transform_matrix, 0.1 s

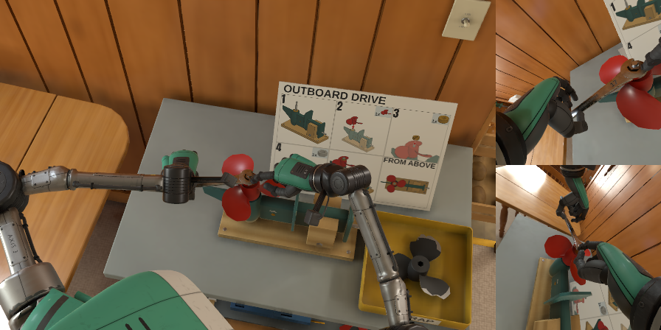R 546 8 222, 3 20 -98, 15 97 20, 0, tips 32 78 94, 29 111 121, 6 41 64, -10 38 59, -22 37 55. L 489 202 213, 2 3 -100, -89 -46 -3, 14, tips 17 -26 107, 17 -67 108, 6 -43 74, -10 -40 66, -22 -39 60. Base. Camera -72 -208 1417, 47 22 -86, 42 -91 -1
right matrix: -0.989 0.148 0.027 0.546 0.150 0.968 0.200 0.008 0.003 0.202 -0.979 0.222; gripper: 0.000; thumb: 0.032 0.078 0.094; index: 0.029 0.111 0.121; middle: 0.006 0.041 0.064; ring: -0.010 0.038 0.059; little: -0.022 0.037 0.055
left matrix: 0.465 -0.885 0.021 0.489 -0.885 -0.464 0.027 0.202 -0.014 -0.031 -0.999 0.213; gripper: 0.014; thumb: 0.017 -0.026 0.107; index: 0.017 -0.067 0.108; middle: 0.006 -0.043 0.074; ring: -0.010 -0.040 0.066; little: -0.022 -0.039 0.060
base: 0.000 0.000 0.000

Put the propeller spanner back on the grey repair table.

right matrix: -0.989 0.148 0.021 0.545 0.149 0.975 0.167 0.007 0.005 0.168 -0.986 0.213; thumb: 0.033 0.078 0.094; index: 0.027 0.095 0.125; little: -0.022 0.038 0.055
left matrix: 0.329 -0.944 0.023 0.508 -0.944 -0.328 0.015 0.211 -0.007 -0.026 -1.000 0.212; gripper: 0.012; thumb: 0.017 -0.027 0.107; middle: 0.006 -0.044 0.074; little: -0.021 -0.039 0.060
